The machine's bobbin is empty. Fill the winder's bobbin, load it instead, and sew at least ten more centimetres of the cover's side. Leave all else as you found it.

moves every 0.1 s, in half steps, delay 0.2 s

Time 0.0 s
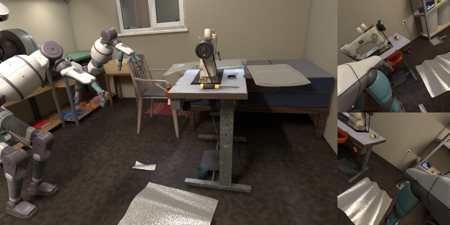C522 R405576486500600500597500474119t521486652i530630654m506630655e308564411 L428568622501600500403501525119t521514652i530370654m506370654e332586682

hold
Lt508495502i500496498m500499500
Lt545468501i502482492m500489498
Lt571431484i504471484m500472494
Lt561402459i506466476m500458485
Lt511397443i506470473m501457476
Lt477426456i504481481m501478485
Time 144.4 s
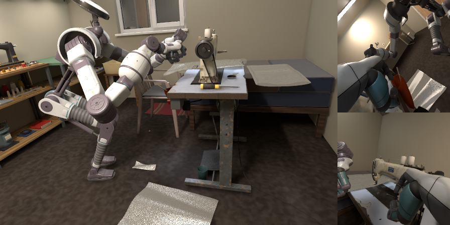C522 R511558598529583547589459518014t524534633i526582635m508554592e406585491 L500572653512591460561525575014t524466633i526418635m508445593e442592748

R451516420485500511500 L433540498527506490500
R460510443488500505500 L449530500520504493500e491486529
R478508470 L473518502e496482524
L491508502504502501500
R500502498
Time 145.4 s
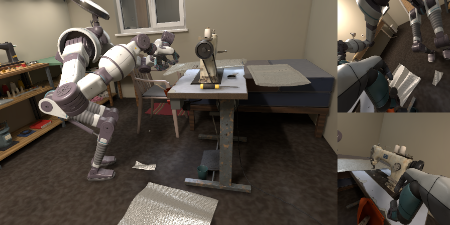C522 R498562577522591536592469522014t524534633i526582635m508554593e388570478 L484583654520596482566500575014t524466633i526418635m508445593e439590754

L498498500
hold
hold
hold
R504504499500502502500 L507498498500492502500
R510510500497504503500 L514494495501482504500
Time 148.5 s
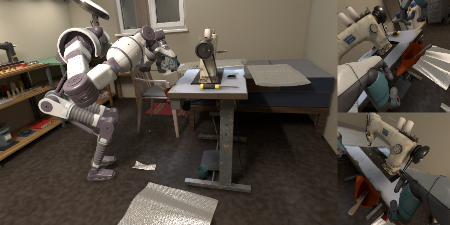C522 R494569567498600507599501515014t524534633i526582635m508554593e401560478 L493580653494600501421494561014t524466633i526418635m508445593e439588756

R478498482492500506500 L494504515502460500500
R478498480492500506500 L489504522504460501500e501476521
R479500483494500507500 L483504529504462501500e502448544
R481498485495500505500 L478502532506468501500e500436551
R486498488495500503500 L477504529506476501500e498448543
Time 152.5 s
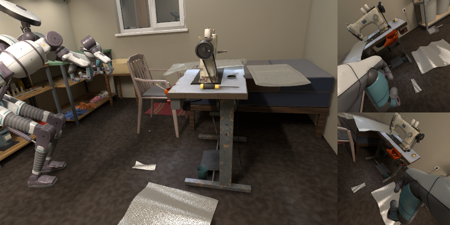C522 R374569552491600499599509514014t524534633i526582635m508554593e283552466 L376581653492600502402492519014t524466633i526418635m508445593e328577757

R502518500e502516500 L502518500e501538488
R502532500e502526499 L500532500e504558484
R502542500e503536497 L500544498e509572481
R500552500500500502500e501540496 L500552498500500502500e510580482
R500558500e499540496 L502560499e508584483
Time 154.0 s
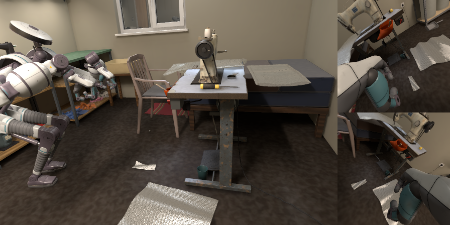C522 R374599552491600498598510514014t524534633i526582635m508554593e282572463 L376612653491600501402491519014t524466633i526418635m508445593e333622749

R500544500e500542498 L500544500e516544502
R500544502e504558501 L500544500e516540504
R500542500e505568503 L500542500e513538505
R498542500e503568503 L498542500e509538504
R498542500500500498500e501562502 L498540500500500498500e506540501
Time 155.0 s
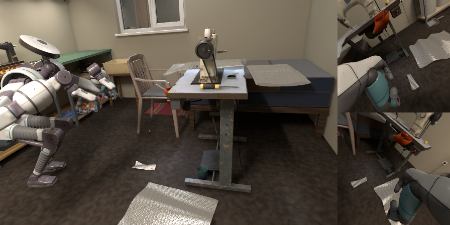C522 R374619552491600499599509514014t524534633i526582635m508554593e283596463 L376631653492600501402492519014t524466633i526418635m508445593e338642749

hold
L500502500
hold
R500504498502500500500
R512520495508498502500
R525544490516496504500
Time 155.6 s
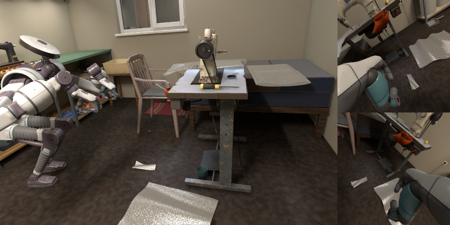C522 R374619552491600499599509514014t524534633i526583635m508554593e283596463 L376631653492600501402492519014t524466633i526418635m508445593e338643749

R538572487522492503500
R545590490526492504500
R548598505520494503500
R543598525512498501500e509552521
R537594544e524550522
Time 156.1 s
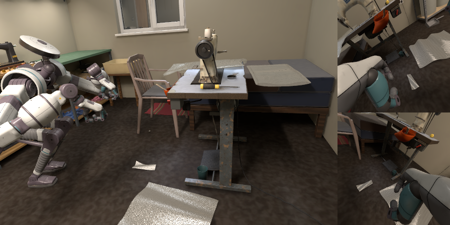C522 R383636551487598516597509521014t524534633i526583635m508554593e280617468 L376631653492600501402492519014t524466633i526418635m508445593e338643749

R532590557499500496500e536560531
R523586567491502494500
R517584574487502493500
R512582579486502490500
R506580579484502488500
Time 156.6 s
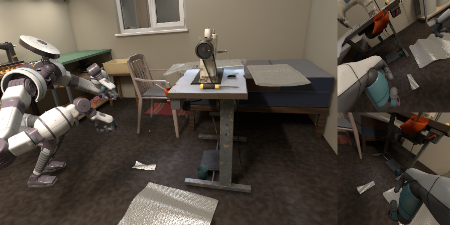C522 R391661567490599512598508521014t524534633i526583635m508554593e289633476 L376631653492600501402492519014t524466633i526418635m508445593e338642749

R500582578485500484500
R496584575486498482500
R492590568488494481500
R489594561493488480500
R485598552497482477500
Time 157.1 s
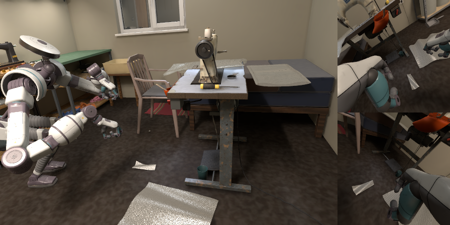C522 R391683585503600500597497522014t524534633i526583635m508554593e293653491 L376631653492600501402492519014t524466633i526418635m508445593e338642749

R483604543503478478500
R484606533507474479500e439510498
R485608527509470481500e451500490
R486608525510466484500e468494488
R487608528511464490500e490492489
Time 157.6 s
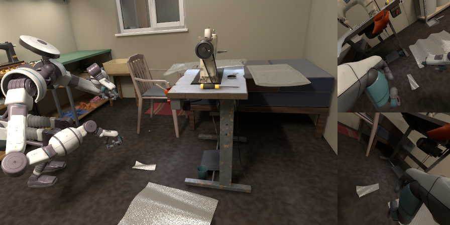C522 R389709595519598506589481542014t524534633i526583635m508554593e280660494 L376631653492600501402492519014t524466633i526418635m508445593e338642749

R491606531511464496500e521486491
R494602535508464500500e550484496
R496600544505464505500e577486504
R496596550502464511500
R498590559498466516500
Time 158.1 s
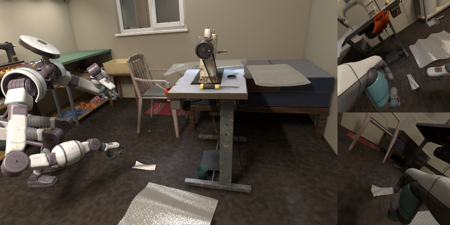C522 R386733604517597516573476564014t524534633i526583635m508554593e287658494 L376631653492600501402492519014t524466633i526418635m508445593e338642749

R501584564493470521500
R502578570490472524500
R501570572488474526500
R501556564489478522500
R500540551490484516500
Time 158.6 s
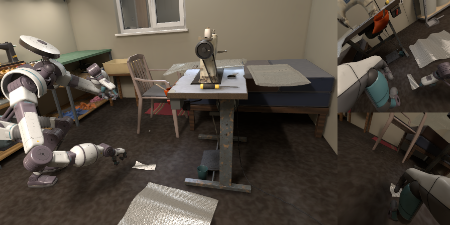C522 R385755621496599512556492582014t524534633i526583635m508554593e315658506 L376631653492600501402492519014t524466633i526418635m508445593e338642749

R499522529494492509500
hold
hold
hold
hold
R497502477500506500500
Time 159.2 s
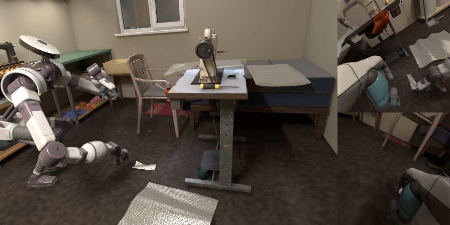C522 R385760628488599507550500586014t524534633i526583635m508554593e323660514 L376631653492600501402492519014t524466633i526418635m508445593e338643749

R494502449498512500500
R489504417499518498500
R486504402499522498500
R485506391499524498500
R485506391497524497500
R485506390497526497500
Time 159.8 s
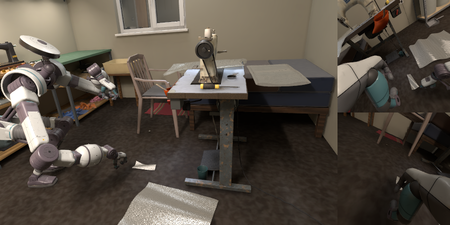C522 R383761611490599507562500579014t524534633i526583635m508554593e311657502 L376631653492600501402492519014t524466633i526418635m508445593e338643749

R483506389497526497500e433474447
R483506389497524497500e438470450
R484506395497524497500e440472457
R488506411499520498500
R491504434499516498500
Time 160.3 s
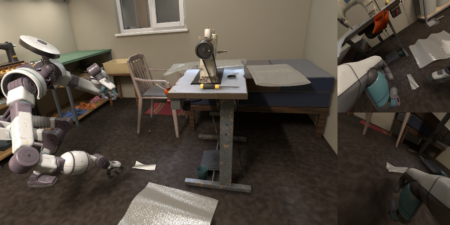C522 R379762583494600506577501564014t524534633i526583635m508554593e294650489 L376631653492600501402492519014t524466633i526418635m508445593e338643749

R497502462
hold
R500500498
hold
hold
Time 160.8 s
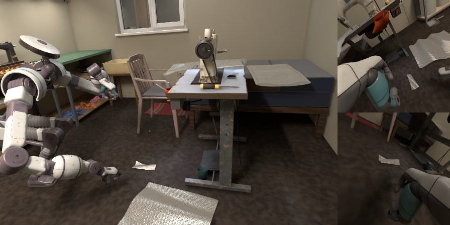C522 R377763571496600506583500556014t524534633i526583635m508554593e289648486 L376631653492600501402492519014t524466633i526418635m508445593e338643749

B501500502
B503499510
B506499521
B508498532
B511498542
B513498553
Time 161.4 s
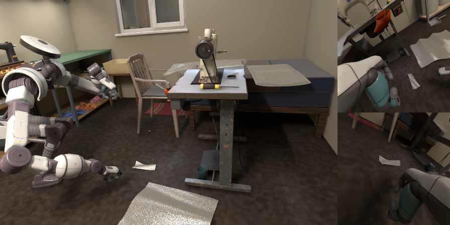C522 R381763577496600506581500559014t524534633i526583635m508554593e298648489 L377631659492600501402492516014t524466633i526418635m508445593e334642754

B516498562
B518497569
B519496575
B520496580
B521497584
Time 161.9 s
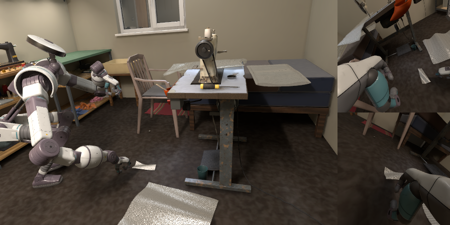C522 R397763615494600505565500576014t524534633i526583635m508554593e335648509 L375631693492600499401492493014t524466633i526418635m508445593e312642776

B522497586
B522497586
B522497584
B521497581
B520497577
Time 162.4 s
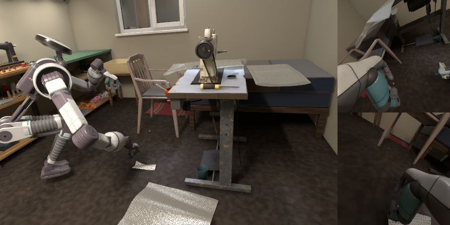C522 R405763668493600503539500592014t524534633i526583635m508554593e377648548 L360631736493600497407492464014t524466633i526418635m508445593e276643796

B518497572
B516497565
B514497556
B512498546
B509498536
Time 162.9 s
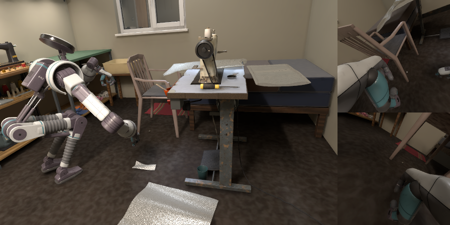C522 R399763711493600501516500599014t524534633i526583635m508554593e401648588 L339631766494600495419492442014t524466633i526418635m508445593e243643805

B506499525
B503499514
B503499506
B505495505
B510489508
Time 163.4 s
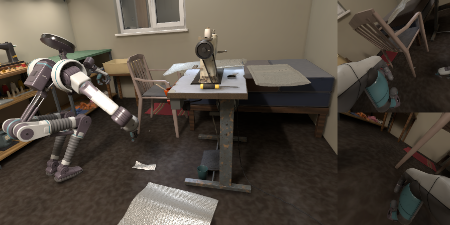C522 R395763725493600500508501600014t524534633i526583635m508554593e407648603 L331631775494600494424492436014t524466633i526418635m508445593e232643805

B516482514
B521476519
B526471523
B529468526
B532465528
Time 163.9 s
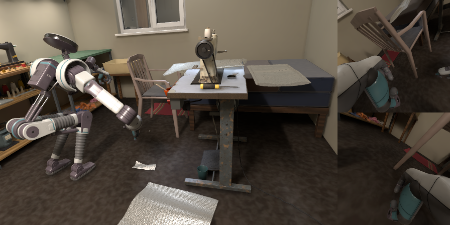C522 R402763732493600500504500600014t524534633i526583635m508554593e421648612 L335631780494600494427492433014t524466633i526418635m508445593e236643806

B534464530
B535463530
B535463530
B533464529
B531467528
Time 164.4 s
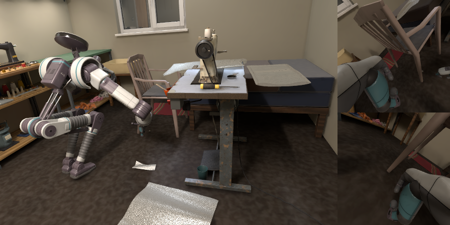C522 R416763751493600499494500600014t524534633i526583635m508554593e448648634 L345631792495600494434492426014t524466633i526418635m508445593e244643808

B527470525
B523474521
B519479517
B514485512
B508491507
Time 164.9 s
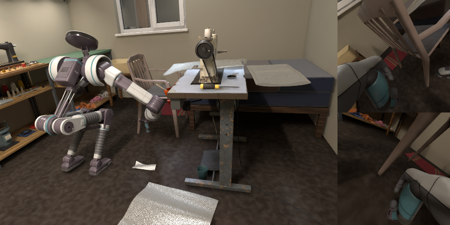C522 R426763768493600499485500599014t524534633i526583635m508554593e467648653 L352631802495600493441492420014t524466633i526418635m508445593e249643809

hold
hold
hold
hold
hold
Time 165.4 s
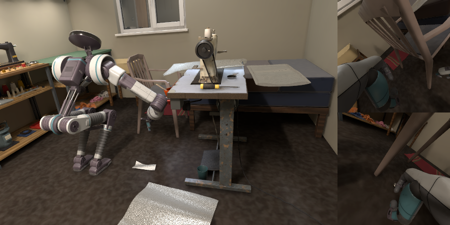C522 R428763772493600498483500599014t524534633i526583635m508554593e470648656 L353631804496600493442492419014t524466633i526418635m508445593e250642810

R499504514
R498510533
R498516551500502500500
R496522561
R496522569500502498500
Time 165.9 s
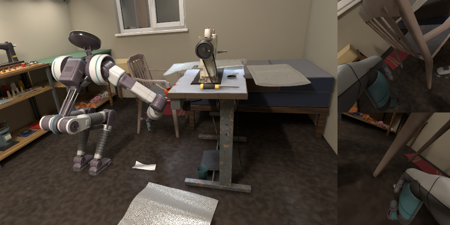C522 R428765777492600498484500599014t524534633i526583635m508554593e468650661 L353631805496600493442492419014t524466633i526418635m508445593e250642810

R496522569
R497518557500502498500
R498512543
R499506522
R500502508
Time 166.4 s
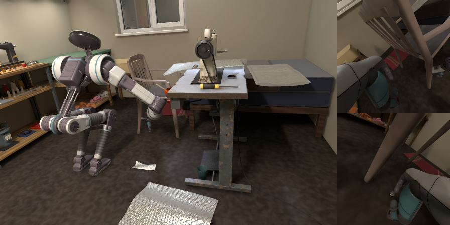C522 R427770793493600498485500599014t524534633i526583635m508554593e463658673 L353631805496600493442492419014t524466633i526418635m508445593e250642810

hold
hold
R500500500
R499508514
R495524538
R494534544
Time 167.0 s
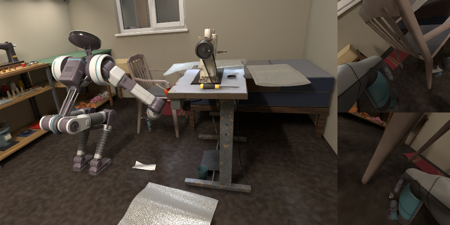C522 R427770794493600499485500599014t524534633i526583635m508554593e463659674 L353631805496600493442492419014t524466633i526418635m508445593e250642810

R495536528
R500526508
R500512502502500500500
hold
hold
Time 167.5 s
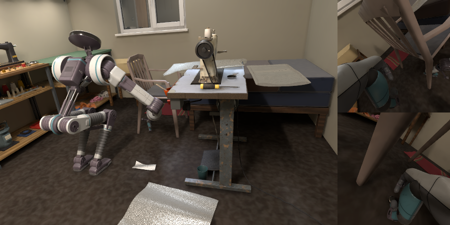C522 R426777800493600499485500599014t524534633i526583635m508554593e459662682 L353631805496600493442492419014t524466633i526418635m508445593e250642810

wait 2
R500502500
R500508500
R500512500
R500512500
R500512500500502500500
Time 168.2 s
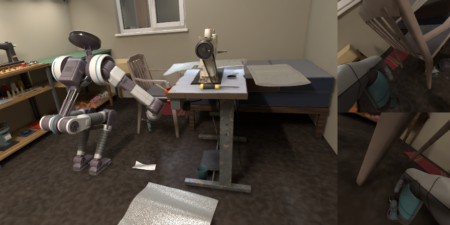C522 R426778800493600499485500599014t524534633i526583635m508554593e458663682 L353631805496600493442492419014t524466633i526418635m508445593e250643810

R500512502
R500512502
R502512500
R502512499
R500512500
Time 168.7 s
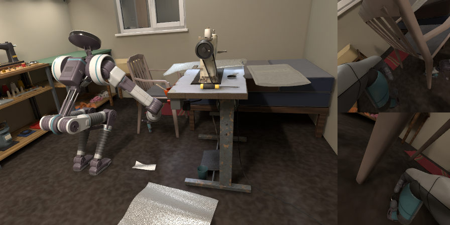C522 R426781801493600499486500599014t524534633i526583635m508554593e457664683 L353631805496600493442492419014t524466633i526418635m508445593e250642810

R500512502
R500514500
R500500498t500500501
hold
Ri499501501
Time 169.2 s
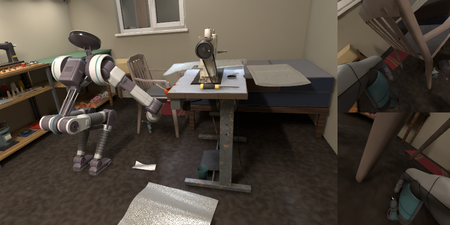C522 R426783801493600499486499599014t524534632i526582634m508554593e456665684 L353631804496600493442492419014t524466633i526418635m508445593e250642810

hold
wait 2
R499498504i500501501
R499496506
R499496506500498500500
hold
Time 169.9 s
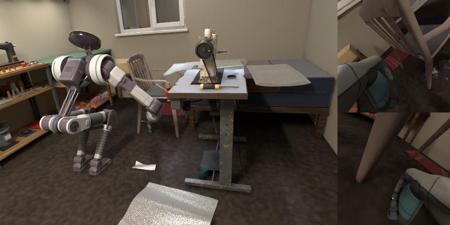C522 R426782801493600499486500599015t524534633i526583636m508554593e456665684 L353631805496600493442492419014t524466633i526418635m508445593e250643810

hold
hold
Rt500504500i500496500
Rt500505500i501494500
Ri501494500
Ri500497500
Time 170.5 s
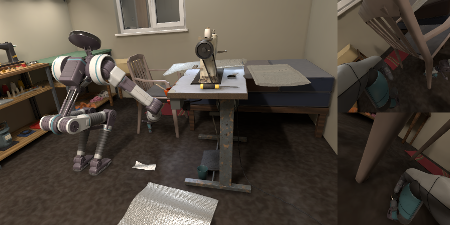C522 R426782801493600499485500599010t524537633i526580636m508554593e457664684 L353631805496600493442492419014t524466633i526418635m508445593e250642810

Rt500499499i500498498m500500499
Rt501502498i501495497m500500496
Rt501505497i501494496
Ri501495498m500500496
Rt500507498i501494498m500500496
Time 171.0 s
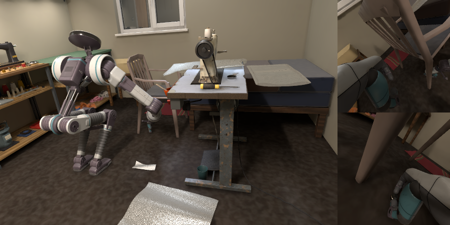C522 R426782801493600499485500599008t525537633i527577635m508554590e457664684 L353631805496600493442492419014t524466633i526418635m508445593e250643810

Rt500506498m500500496
Rm500500496
Rt501506498i501493498m500500496
hold
Rm500500496
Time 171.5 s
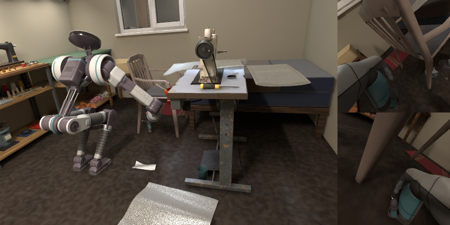C522 R426782801493600499485500599007t524538633i526576635m509555583e457664684 L353631805496600493442492419014t524466633i526418635m508445593e250643810

hold
hold
Rm500501499
hold
hold
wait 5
